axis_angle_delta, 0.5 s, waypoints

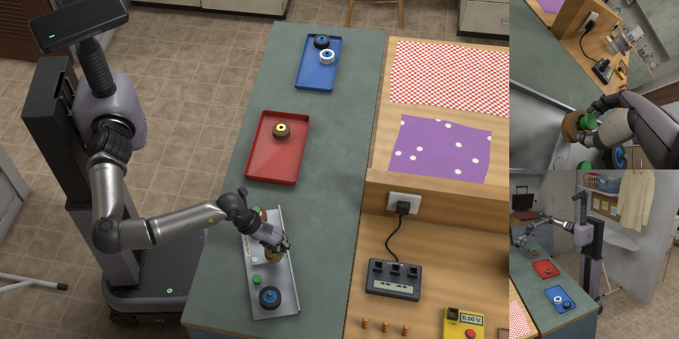R 502 -378 990, 0 1 -100, 96 -27 0, 31, tips 13 17 105, 20 61 105, 5 61 105, -8 34 55. Base. Camera 552 -1161 2381, -6 60 -80, 100 1 -7

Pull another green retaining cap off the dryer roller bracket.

position: 0.0 0.0 0.0; gripper: 1.8; thumb: 0.0 0.7 -0.1; index: 0.0 -0.8 -0.1; middle: 0.0 -0.8 0.0; ring: -0.1 0.0 0.0
base: 0.0 0.0 0.0
